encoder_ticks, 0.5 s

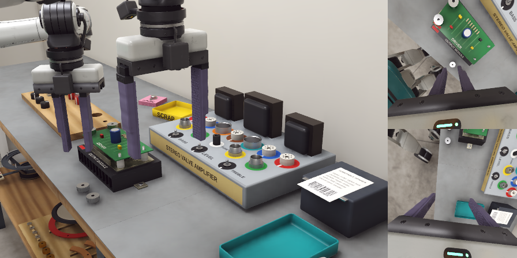R joints 125 30 -118 77 -59 89 -75, 524 -203 1016, 0 0 -100, 91 42 0, 108. L joints 92 20 -79 112 96 -100 -10, 357 33 926, 0 -1 -100, 98 -21 1, 34. Torso joints 292. Camera 467 -850 1288, 14 92 -36, 99 -16 -3
3474,2385,702,2924,1380,3064,1190,108,3095,2279,1146,3319,3138,916,1934,34,292

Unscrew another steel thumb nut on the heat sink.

3476,2384,703,2922,1382,3066,1189,108,3116,2437,1176,3384,3185,886,1106,34,290
